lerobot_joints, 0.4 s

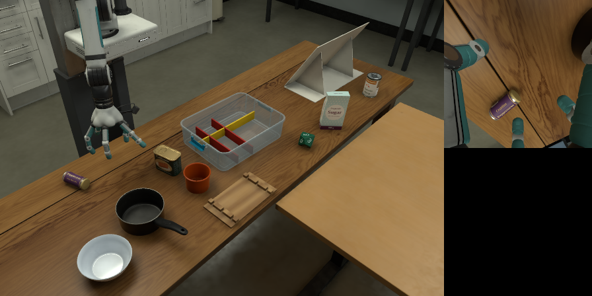R joints 32 32 124 1 11 44, 464 -255 141, 20 -12 -97, 20 -97 16, 116, tips 0 -66 147, 113 -37 129, 39 53 147, -39 53 147, -112 -36 129. Torso joints 754. Base. Camera 1462 -750 1011, -53 56 -64, 72 70 1
{"j1.pos": 32.5, "j2.pos": 31.9, "j3.pos": 124.3, "j4.pos": 1.0, "j5.pos": 10.5, "j6.pos": 44.3, "grip.pos": 73, "thumb_x.pos": 0.0, "thumb_y.pos": -66.1, "thumb_z.pos": 146.7, "index_x.pos": 113.0, "index_y.pos": -36.9, "index_z.pos": 128.9, "middle_x.pos": 38.6, "middle_y.pos": 53.0, "middle_z.pos": 146.7, "ring_x.pos": -38.6, "ring_y.pos": 53.0, "ring_z.pos": 146.7, "little_x.pos": -112.2, "little_y.pos": -36.4, "little_z.pos": 129.1, "t1.pos": 754.5, "forward.pos": 0.0, "left.pos": 0.0, "turn_left.pos": 0.0}

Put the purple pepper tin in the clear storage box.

{"j1.pos": 41.9, "j2.pos": 32.1, "j3.pos": 123.8, "j4.pos": -0.8, "j5.pos": 9.9, "j6.pos": 72.1, "grip.pos": 73, "thumb_x.pos": 0.0, "thumb_y.pos": -65.5, "thumb_z.pos": 146.7, "index_x.pos": 113.6, "index_y.pos": -36.6, "index_z.pos": 128.7, "middle_x.pos": 38.3, "middle_y.pos": 52.9, "middle_z.pos": 146.5, "ring_x.pos": -38.3, "ring_y.pos": 52.8, "ring_z.pos": 146.6, "little_x.pos": -112.1, "little_y.pos": -36.6, "little_z.pos": 129.3, "t1.pos": 754.5, "forward.pos": 0.0, "left.pos": 0.0, "turn_left.pos": 0.0}
